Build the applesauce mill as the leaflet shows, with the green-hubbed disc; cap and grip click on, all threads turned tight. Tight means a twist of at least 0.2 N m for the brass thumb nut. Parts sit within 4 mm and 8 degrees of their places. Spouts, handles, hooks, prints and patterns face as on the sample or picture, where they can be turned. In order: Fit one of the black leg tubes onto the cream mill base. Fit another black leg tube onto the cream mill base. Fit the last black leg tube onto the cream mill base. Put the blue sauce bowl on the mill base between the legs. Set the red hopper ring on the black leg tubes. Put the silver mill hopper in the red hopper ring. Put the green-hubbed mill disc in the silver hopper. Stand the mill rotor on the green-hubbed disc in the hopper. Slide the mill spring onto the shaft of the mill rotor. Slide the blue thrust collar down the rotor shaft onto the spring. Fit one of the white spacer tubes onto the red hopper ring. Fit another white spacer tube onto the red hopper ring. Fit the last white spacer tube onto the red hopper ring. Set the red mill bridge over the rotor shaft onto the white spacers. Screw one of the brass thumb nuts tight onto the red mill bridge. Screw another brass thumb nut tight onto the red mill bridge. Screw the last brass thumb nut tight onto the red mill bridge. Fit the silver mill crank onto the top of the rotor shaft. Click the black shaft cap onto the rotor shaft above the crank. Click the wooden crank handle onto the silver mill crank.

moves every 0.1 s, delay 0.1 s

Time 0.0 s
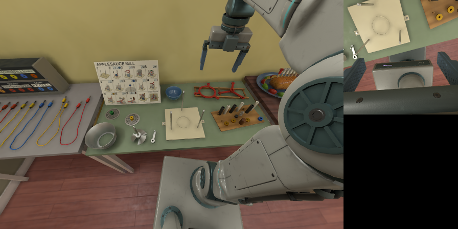C554 R541564352499600500599501489110e539517265

hold
B504500506
B514500520
B524501536
B527501542
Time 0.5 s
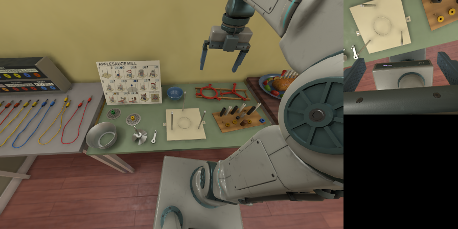C554 R541564353499600500599501489110e539517265

R499500501 B520501531
B509500515
R501499498 B504500514
B504500524
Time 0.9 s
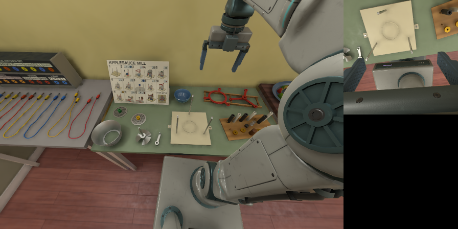C554 R541564352499600500599501489110e539517265

B506500531
R499501501 B504500521
hold
hold
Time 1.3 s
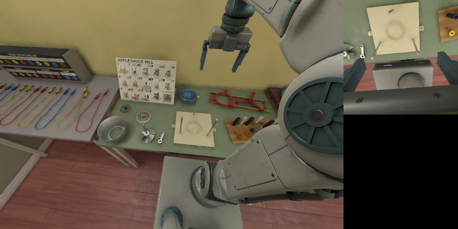C554 R541564352499600500599501489110e539517265

hold
hold
hold
hold
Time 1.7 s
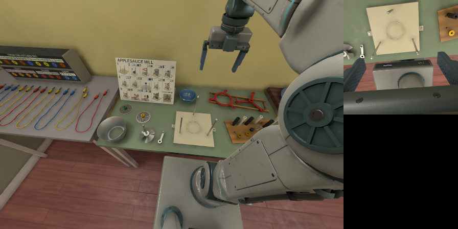C554 R541564353499600500599501489110e539517265

hold
R501496500
R504493500
R510498500498499500500
R517509499497499500460
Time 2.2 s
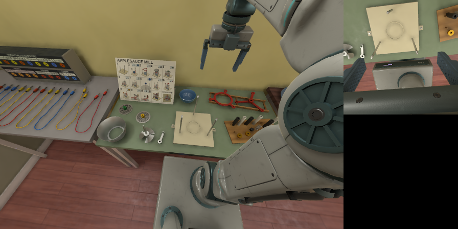C554 R542563352499600500599501489110e539517265

R526521499495499501460
R533529498494498501460
R539535499493498501460
R541538499492498500463
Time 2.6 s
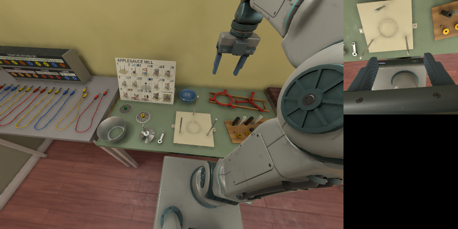C554 R551570352498600494600501491069e540517269

R543539498492498500500
R543539498492497500500
R543538498492497501500
R543538498492497500500
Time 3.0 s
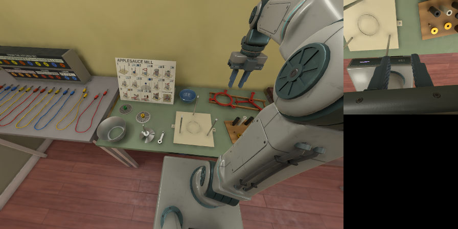C554 R571588351498598481600501495032e546518281

R543539499492498500500
R543538498492498500500
R543538499493498500500
R543538498493497500500
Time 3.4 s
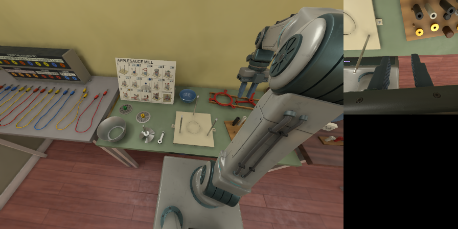C554 R588603351498595470600501498032e553523294

R543539498492497499500
R543538498492497499500
R543538498492498499500
R541537498493498500500
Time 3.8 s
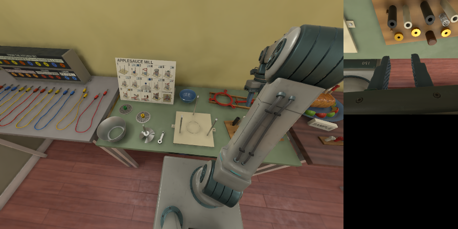C554 R604618350500592461600501501032e561528304

R533535499494498500500
R524531499496498499500
R513523500
R505515500
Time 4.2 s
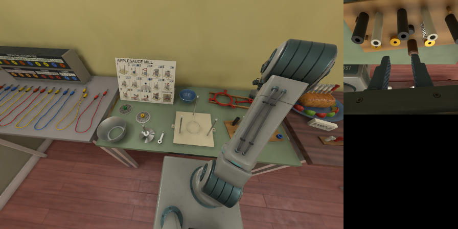C554 R618633349501588452600501504032e571539317

R501507500500500500500
hold
hold
R500500500
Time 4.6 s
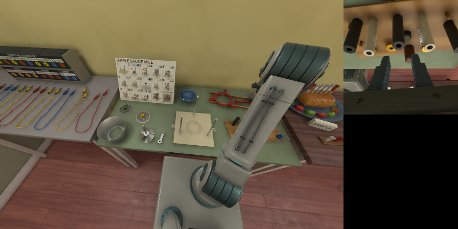C554 R619636349501588452600501504032e571540318

R500501500
R500504500
R499508499
R498515499
R499521499
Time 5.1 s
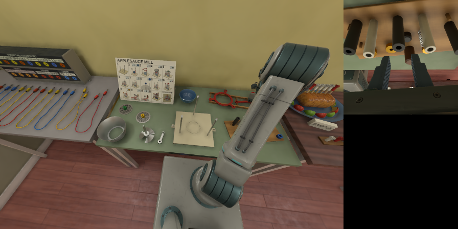C554 R619638349501588452600501504032e572540318

R499523499
R500520500
R500514500
R500508500
